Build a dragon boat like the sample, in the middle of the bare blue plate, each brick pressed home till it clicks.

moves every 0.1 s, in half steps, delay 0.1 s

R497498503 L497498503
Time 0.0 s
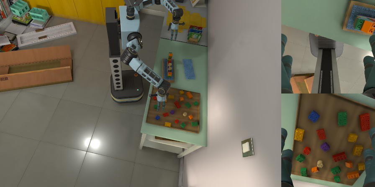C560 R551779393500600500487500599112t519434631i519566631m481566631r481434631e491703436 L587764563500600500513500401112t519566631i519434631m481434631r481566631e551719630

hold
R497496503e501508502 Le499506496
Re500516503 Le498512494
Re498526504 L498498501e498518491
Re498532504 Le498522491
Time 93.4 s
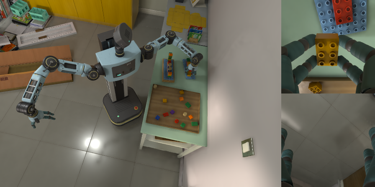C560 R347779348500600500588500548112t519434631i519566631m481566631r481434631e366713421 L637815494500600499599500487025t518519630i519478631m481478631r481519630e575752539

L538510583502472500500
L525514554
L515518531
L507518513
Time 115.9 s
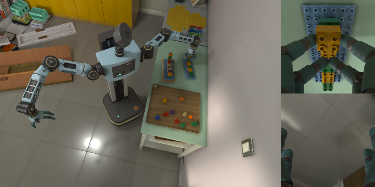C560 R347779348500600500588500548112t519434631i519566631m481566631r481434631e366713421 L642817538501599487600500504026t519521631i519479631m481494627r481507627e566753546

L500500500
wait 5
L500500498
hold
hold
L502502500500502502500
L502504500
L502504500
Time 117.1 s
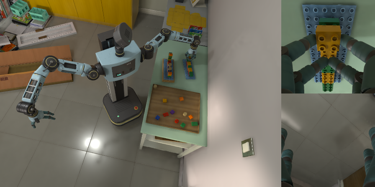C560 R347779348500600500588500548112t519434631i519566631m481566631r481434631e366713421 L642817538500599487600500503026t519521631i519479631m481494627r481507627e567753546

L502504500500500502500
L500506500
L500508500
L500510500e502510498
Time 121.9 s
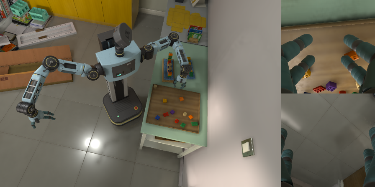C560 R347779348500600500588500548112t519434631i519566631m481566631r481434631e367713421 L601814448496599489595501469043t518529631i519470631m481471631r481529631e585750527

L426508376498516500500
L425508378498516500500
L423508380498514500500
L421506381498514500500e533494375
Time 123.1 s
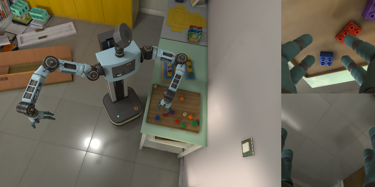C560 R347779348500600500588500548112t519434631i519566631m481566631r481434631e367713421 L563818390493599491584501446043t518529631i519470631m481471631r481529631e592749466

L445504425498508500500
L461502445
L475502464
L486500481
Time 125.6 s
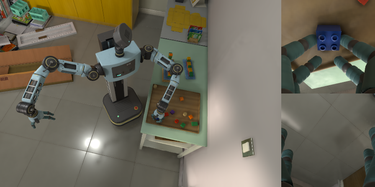C560 R346779348500600500588500548112t519434631i519566631m481566631r481434631e367713421 L553830376493599490581500442029t518523631i519477631m481481630r481519630e584756451

Lt500486495i500522492m500520492r500480492
Lt500477490i500535482m500532482r500468482
L500498502t500477490i500535481
L500486502i500535482m500518489r500482489
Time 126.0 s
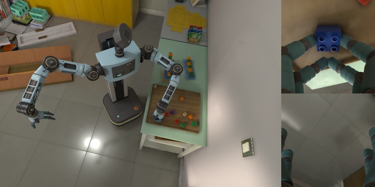C560 R347779348500600500588500548112t519434631i519566631m481566631r481434631e367713421 L553830376493599490581500442025t518520630i519479631m481495625r481505625e584756451

L503474506t500479492i500532484m500516492r500484492
L512462521t500481493i500531486m500514493r500486493
L524460542500496500500i500529487m500513494r500487494
L543462570500492500500t500482494i500528488m500512494r500488494e541472571
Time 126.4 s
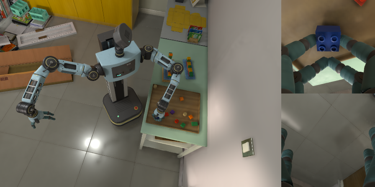C560 R346779348500600500588500548112t519434631i519566631m481566631r481434631e367713421 L554825378493599490582500442025t518520630i519479631m481495626r481505626e586753454

L557470595500488500500t500483494i500527488m500511494r500489494
L568478612500486500500t500484495i500526489m500510495r500490495
L573486622502486500500t500485495i500524490m500509496r500491496
L576490626502484500500t500486495m500508496r500492496
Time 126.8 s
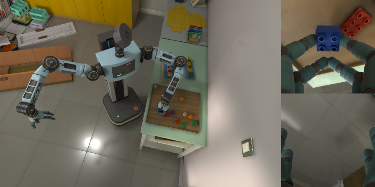C560 R347779348500600500588500548112t519434631i519566631m481566631r481434631e366713421 L564821394494599488586499448025t518521630i519479631m481494627r481506627e594750471

L576492628502484500500i500523491m500507496r500493496
L574492628502484500500t501487496i500522492m500507497r500493497
L574492628502484500500r500494497
L576494628502484500500m500506497
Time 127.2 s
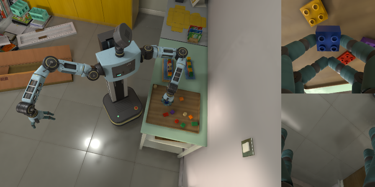C560 R347779348500600500588500548112t519434631i519566631m481566631r481434631e366713421 L576819415495599488590499456026t519521630i519479631m481494627r481506627e596750494

L576494628502484502500i500521492
L576494628502484502500
L576492628502484500500
L576492628502484500500t499488497m500505498r500495498
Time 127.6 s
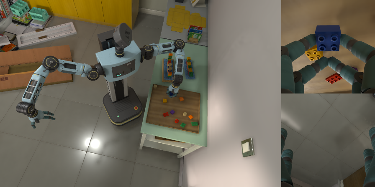C560 R347779348500600500588500548112t519434631i519566631m481566631r481434631e366713421 L590818437496599488594500465026t519521630i519479631m481494627r481506627e591750517

L576492628502484500500e434506610
L576492628502484500500
L574494628502484500500i500519493r500495498
L574494628502484500500t500489496m500504498r500496498
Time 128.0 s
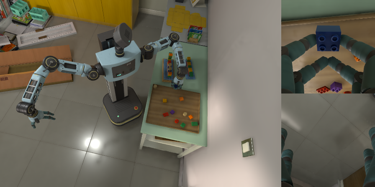C560 R347779348500600500588500548112t519434631i519566631m481566631r481434631e366713421 L601817455496599487596500473026t518521631i519479631m481494627r481506627e580751534

L576494628502484500500t500490497i500517494m500503499r500497499e436506564
L576492628500484500500m500502499r500498499e441504554
L576492626500484500500e448504543
L576492628502484498500i500516495e455504534
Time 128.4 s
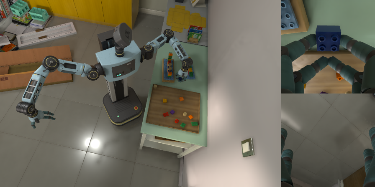C560 R347779348500600500588500548112t519434631i519566631m481566631r481434631e366713421 L613816475497599487598500481026t518521631i519479631m481493627r481507627e570752543

L576492626502484498500m500502499r500498499e464504525
L576492626502484498500e475504516
L576492626502484500500t500491497e483500512
L576492626502484500500e492502505
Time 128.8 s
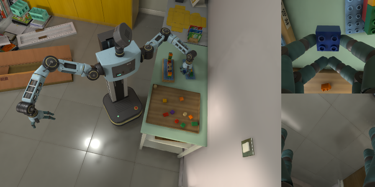C560 R347779348500600500588500548112t519434631i519566631m481566631r481434631e366713421 L625814495498599487600500490026t518521631i519479631m481493627r481507627e565752547

L576494626502484500500e498504500
L573494620502484498500
L568498612502486498500i500518494
L557502595502488498500
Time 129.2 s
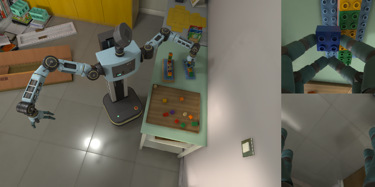C560 R347779348500600500588500548112t519434631i519566631m481566631r481434631e366713421 L637814515499599487600500499026t518521631i519479631m481493627r481507627e565753547

L545506576
L531514549t501489497m500503498r500497498
L519518528502498500500i500518493m500504498r500496498
L509518511
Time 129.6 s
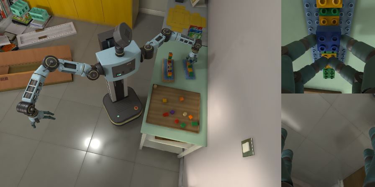C560 R347779348500600500588500548112t519434631i519566631m481566631r481434631e366713421 L643815525500599487600500502026t519521631i519479631m481494627r481507627e568752545

L504514504i500519493
Lm500504498r500496498
hold
hold
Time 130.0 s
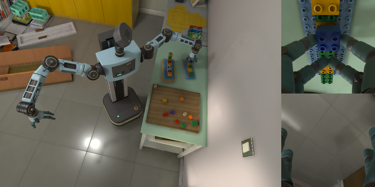C560 R347779348500600500588500548112t519434631i519566631m481566631r481434631e366713421 L644817525500599488600500502026t519521631i519479631m481494627r481506627e569752544

hold
hold
hold
L498500498
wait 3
L496502500
L494504501498502498500
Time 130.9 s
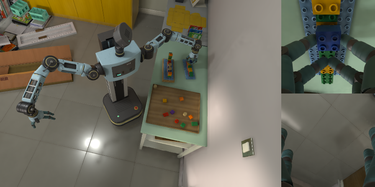C560 R347779348500600500588500548112t519434631i519566631m481566631r481434631e366713421 L643817525500599488600500502026t519521631i519479631m481494627r481506627e569752544

L494504503
hold
L498504500
L500506500
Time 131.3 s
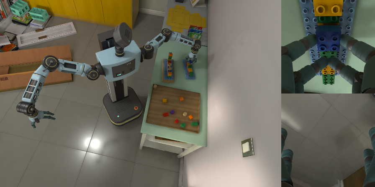C560 R347779348500600500588500548112t519434631i519566631m481566631r481434631e366713421 L643818526501599487600499502026t519521631i519479631m481494627r481506627e568753545

L500508500t499488497i501519493
L500510500i501519493
Li501519493
Lt500489497i501519493
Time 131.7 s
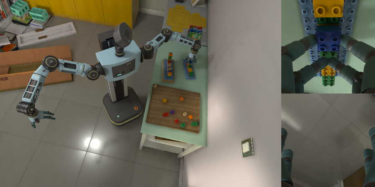C560 R347779348500600500588500548112t519434631i519566631m481566631r481434631e366713421 L643819525501599487600499502026t518521631i519479631m481494627r481506627e568753545

Li501518494
Li501518494m500503499r500497499
Li501518494
Li501517494
L500508500t500483494i501527488m500512494r500488494
L500514500t500474489i501538478m500523485r500477485e498510500
L500518500t500473487i501540476m500524483r500476483
L500524500i501539476
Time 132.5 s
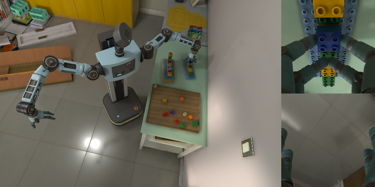C560 R346779348500600500588500548112t519434631i519566631m481566631r481434631e367713421 L643820525501599487600499502025t518521631i519480630m481495627r481505627e568754545

L500522500i501539476
Li501539477
hold
Lt500472488i500537479
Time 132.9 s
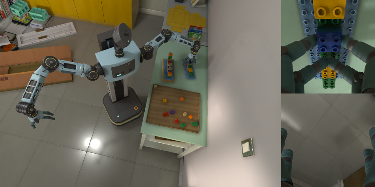C560 R346779348500600500588500548112t519434631i519566631m481566631r481434631e367713421 L642820525501599488600499502024t518522630i519481630m481495626r481505626e568754545

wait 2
L500510500t500479492i500530486m500518489r500482489
L500502500t500493498i500511497m500506497r500494497
L500498500t500501500i500499500m500499500r500501500
L500498500t500503500i500497500m500497500r500503500
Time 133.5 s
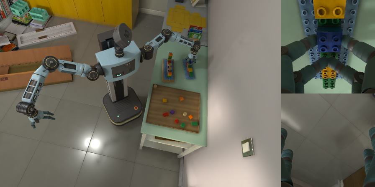C560 R346779348500600500588500548112t519434631i519566631m481566631r481434631e367714421 L642820525501599488600499502027t518523630i519480630m481494627r481506627e568754545

L500498500t500504500i500495500m500496500r500504500
L498496500t500509501i500491501m500483503r500517503
L498484500t500507501i500491501m500482504r500518504
L498470498t500502501i500495501m500484503r500516503
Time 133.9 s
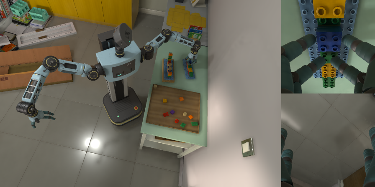C560 R347779348500600500588500548112t519434631i519566631m481566631r481434631e367714421 L642820525501599487600499502042t518531631i519472631m481481629r481519629e568753545

L495454488i500499500m500490501r500510501
L489448471500498500500m500494501r500506501
L476454440500492502500e489494507
L464466409500486500500e491500507
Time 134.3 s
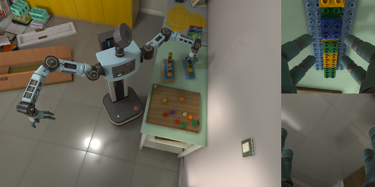C560 R347779348500600500588500548112t519434631i519566631m481566631r481434631e367713421 L641812522501599487600499503043t518530631i519471631m481472631r481528631e566752546

L453482384500480500500
L448494370500478500500
L445504364498476502500
L445508362498476502500e523500484
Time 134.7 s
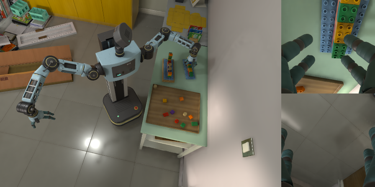C560 R347779348500600500588500548112t519434631i519566631m481566631r481434631e366713421 L633810502503599488599499515043t518530631i519471631m481471631r481529631e566751546

L445512360498476502500e526502482
L443512361498476502500e538500472
L443510361498476500500e545496464
L443510361498476500500e552500453
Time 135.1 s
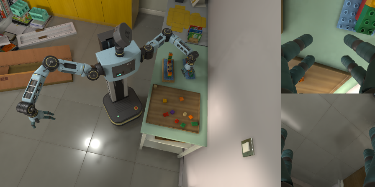C560 R347779348500600500588500548112t519434631i519566631m481566631r481434631e367713421 L623812477504599489596499530042t518530631i519471631m481471631r481529631e571751542

L445510360498476500500
L445512362498478502500
L445512362498478502500
L443510363498478502500
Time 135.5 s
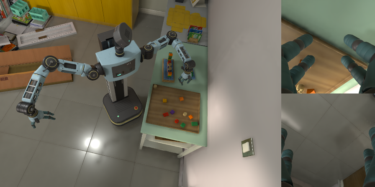C560 R347779348500600500588500548112t519434631i519566631m481566631r481434631e366713421 L616813457505599489592499540042t518530631i519471631m481471631r481529631e581750532

L443510363498476500500
L443510363498476500500
L445510362498476500500
L445508362498476500500
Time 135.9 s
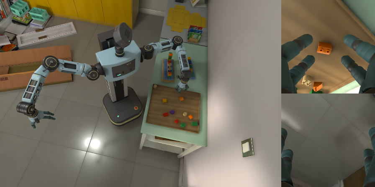C560 R347779348500600500588500548112t519434631i519566631m481566631r481434631e366713421 L607815434507599490585499552042t518530631i519471631m481471631r481529631e591749515

L445510362498476500500
L444510365498476500500
L446510368498478500500e514498364
L448508374498478500500
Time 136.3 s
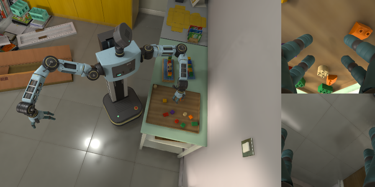C560 R347779348500600500588500548112t519434631i519566631m481566631r481434631e366713421 L598817412508599491578500563042t518530631i519471631m481471631r481529631e596750493

L456506390498482500500
L464504409498486500500
L474504434498490500500
L482502455
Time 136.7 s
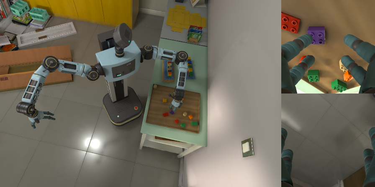C560 R347779348500600500588500548112t519434631i519566631m481566631r481434631e366713421 L591818396508599492572500570042t518530631i519471631m481471631r481529631e595750475

hold
hold
hold
hold
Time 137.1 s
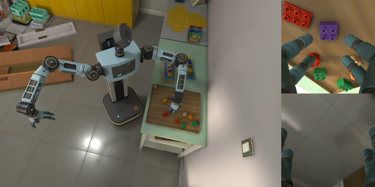C560 R347779348500600500588500548112t519434631i519566631m481566631r481434631e366713421 L590818392509599491571500571042t518530631i519471631m481471631r481529631e594750472

L500500502
hold
hold
L502500504
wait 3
L504506498
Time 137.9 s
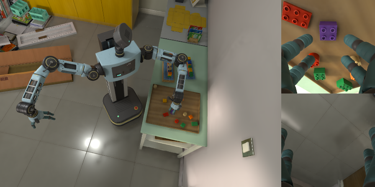C560 R347779348500600500588500548112t519434631i519566631m481566631r481434631e366713421 L590818393509599491571500571042t518530631i519471631m481471631r481529631e594750472

L508514495
L509530491
L511542491
L507548493
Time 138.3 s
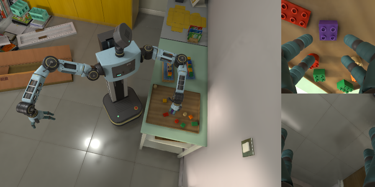C560 R347779348500600500588500548112t519434631i519566631m481566631r481434631e366713421 L591822391508599491571500571042t518530631i519471631m481471631r481529631e594752471

L506546497t500494500i500506500m500506500r500494500
L502536500t500497499i500504499m500504499r500496499
L500526502t500488497i500517496m500518495r500482495
L500516504t500495500i500504500m500505500r500495500
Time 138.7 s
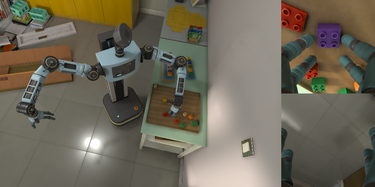C560 R347779348500600500588500548112t519434631i519566631m481566631r481434631e366713421 L592829390509599491571500571031t518524630i519477630m481477630r481523630e593754469

Li500503501m500503501r500497501
Lt500498500i500504500m500502501r500499501
L502502502t500487496i500521493m500518493r500482493
Lt500478490i500534482m500532483r500468483
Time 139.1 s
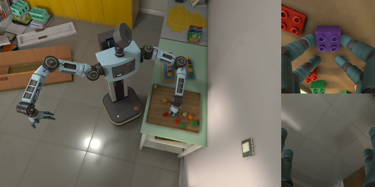C560 R347779348500600500588500548112t519434631i519566631m481566631r481434631e366713421 L592830391509599491571500571027t518522631i519479631m481486629r481515629e593755469

L502498502t500477489i500536480m500529482r500470482
L500484502t500476490i500535482m500519489r500481489
L503470506t500479492i500533484m500516491r500484491
L508460525500502500500i500532485m500515492r500485492
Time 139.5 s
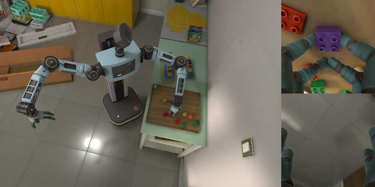C560 R347779348500600500588500548112t519434631i519566631m481566631r481434631e366713421 L592828391509599491571500571025t518520630i519479630m481495626r481505626e593754469

L518458549500506500500t500481493i500531486m500514493r500486493
L533462581500512500500i500530486m500513493
L546468608500518500500t500482494i500529487m500512494r500487494
L554478628500522500500t500483494i500528488r500488494
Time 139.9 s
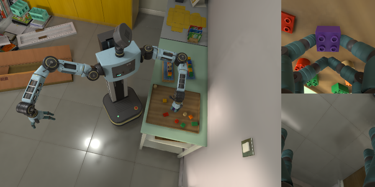C560 R347779348500600500588500548112t519434631i519566631m481566631r481434631e366713421 L596822401508599490574500567025t518521630i519479631m481495626r481505626e596752481

L557482637502524500500i500527488m500511494r500489494
L557486641502526500500t500484495i500526489m500510495r500490495
L557488641502526500500t500485495i500525490m500509495r500491495
L557490641502526500500m500509496r500492496
